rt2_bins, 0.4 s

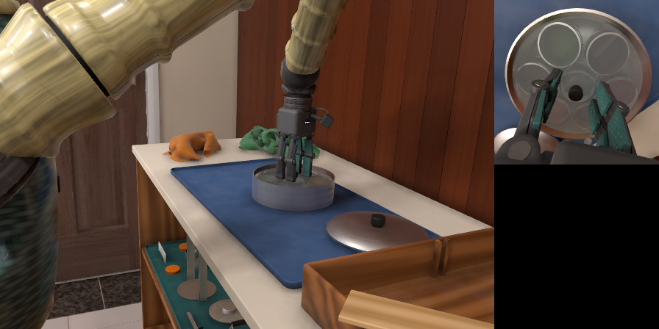R 740 76 71, -1 -1 -100, 97 26 -1, 50. Camera 67 -747 386, 53 80 -28, 84 -54 3

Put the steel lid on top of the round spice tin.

0 129 110 150 128 128 128 141
